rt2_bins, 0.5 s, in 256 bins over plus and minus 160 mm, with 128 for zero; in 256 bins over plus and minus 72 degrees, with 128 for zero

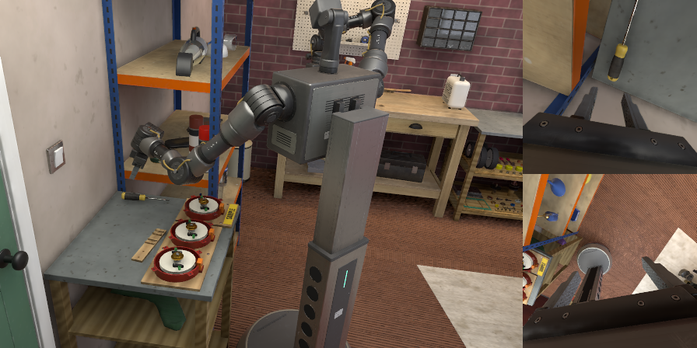R 411 -343 452, 0 0 -100, 0 -100 0, 110. L 631 450 133, 35 25 -90, -78 61 -14, 44. Base. Camera -910 1109 949, 67 -60 -44, -63 -77 7

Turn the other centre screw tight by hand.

0 128 128 128 128 128 128 0 128 128 129 128 128 128 153 128 128 128
